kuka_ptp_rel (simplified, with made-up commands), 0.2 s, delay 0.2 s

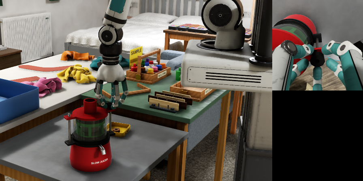R joints 7 31 132 -1 17 -170, 427 -48 220, 0 -1 -100, -96 29 0, 35, tips 0 -25 147, 24 -8 146, 14 20 146, -15 21 146, -24 -8 146. Torso joints 839. Base. Camera 100 1291 712, 16 -94 -31, -98 -18 3

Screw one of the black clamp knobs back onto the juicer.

PTP_REL {A1 -0.18, A2 -0.10, A3 0.04, A4 -0.81, A5 0.02, A6 1.73}
GRIP(23.3)
SET_index({index_x -2.3, index_y 1.4, index_z 0.1})
SET_middle({middle_x -1.4, middle_y -1.9, middle_z 0.2})
SET_ring({ring_x 1.8, ring_y -1.2, ring_z 0.1})
SET_little({little_x 1.8, little_y 1.4, little_z 0.1})
